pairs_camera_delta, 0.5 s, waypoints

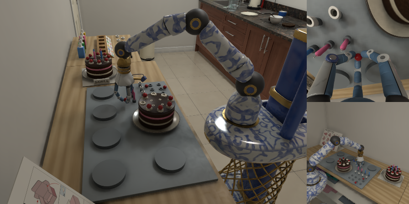R -137 -15 1111, -2 84 54, -53 45 -72, 16, tips 0 -15 146, 15 8 146, -14 7 146. Base. Camera 645, 2 -84 -55

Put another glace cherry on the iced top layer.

position x=+41 y=-33 z=-93 rotation rx=+0.1 ry=+6.2 rz=+3.9 grip=-15 thumb thumb_x=+0 thumb_y=+5 thumb_z=-2 index index_x=-7 index_y=-4 index_z=-3 middle middle_x=+7 middle_y=-4 middle_z=-3 | base forward=+0 left=+0 turn_left=+0.0
